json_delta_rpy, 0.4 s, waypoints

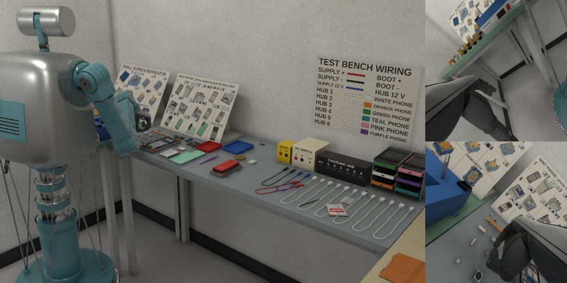R 472 -152 833, 0 0 -100, 96 -28 0, 0, tips 18 35 106, 19 55 108, 6 44 65. L 80 305 720, 0 0 -100, -100 -1 0, 96, tips 15 12 123, 21 -106 124, 4 -106 125. Base. Camera -1157 -1361 1543, 83 42 -36, 45 -89 -1

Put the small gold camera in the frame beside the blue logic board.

{"right": {"position": {"x": -6.8, "y": -104.6, "z": 3.3}, "rotation": {"roll": 0.0, "pitch": -0.1, "yaw": 0.8}, "thumb": {"thumb_x": 0.6, "thumb_y": 3.7, "thumb_z": -1.8}, "index": {"index_x": 0.0, "index_y": -2.2, "index_z": -1.8}, "middle": {"middle_x": -0.1, "middle_y": 0.0, "middle_z": -0.1}}}
